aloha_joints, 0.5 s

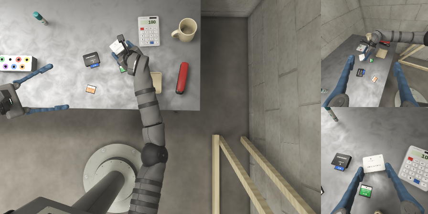R joints 67 -1 -53 41 -135 70 -49, 768 73 53, 36 51 -78, 84 -54 3, 68. L joints 56 59 -28 132 -126 84 -22, 508 164 333, 60 -59 -54, -78 -57 -25, 124. Camera 489 -200 1102, 8 2 -100, 31 -95 0
[0.972, 1.022, -0.485, 2.310, -2.194, 1.471, -0.384, 1.00, 1.177, -0.011, -0.924, 0.716, -2.365, 1.216, -0.852, 0.55]

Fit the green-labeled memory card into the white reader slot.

[1.272, 0.782, -0.918, 1.899, -2.184, 1.646, -1.053, 1.00, 1.122, 0.249, -0.929, 1.148, -2.379, 1.368, -0.876, 0.47]
